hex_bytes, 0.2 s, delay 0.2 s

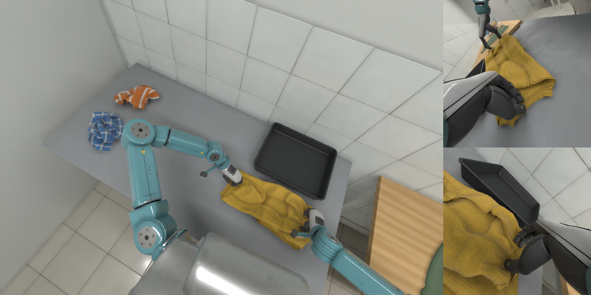R 406 851 124, 0 100 0, 49 0 87, 43, tips 16 21 124, 21 80 125, 4 77 125. L 109 897 303, 0 100 0, -91 0 42, 4, tips 16 -39 123, 21 -57 125, 5 -59 124. Base. Camera 1692, 6 88 47, 100 -7 0

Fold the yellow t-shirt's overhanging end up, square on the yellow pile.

8008008008008008008F8800800800800800800800800800800800800800800800DDA800800800800800800800800800800800800
